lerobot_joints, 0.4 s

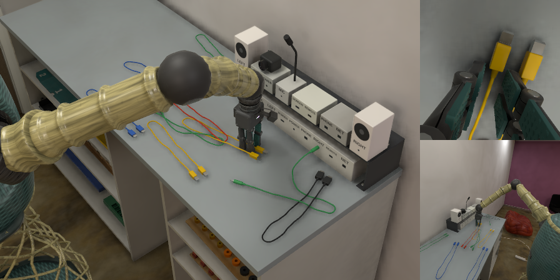R joints 130 40 21 100 -60 -50 107, 751 -382 869, 1 0 -100, -97 -23 -1, 23. Torso joints 613. Base. Camera -213 -1402 2202, 45 57 -68, 76 -65 -4
{"j1.pos": 129.8, "j2.pos": 39.7, "j3.pos": 21.1, "j4.pos": 99.9, "j5.pos": -60.1, "j6.pos": -49.6, "j7.pos": 107.2, "grip.pos": 21, "t1.pos": 612.6, "forward.pos": 0.0, "left.pos": 0.0, "turn_left.pos": 0.0}

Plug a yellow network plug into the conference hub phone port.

{"j1.pos": 130.2, "j2.pos": 38.7, "j3.pos": 19.8, "j4.pos": 100.1, "j5.pos": -62.0, "j6.pos": -48.8, "j7.pos": 108.7, "grip.pos": 21, "t1.pos": 613.0, "forward.pos": 0.1, "left.pos": 0.0, "turn_left.pos": 0.0}
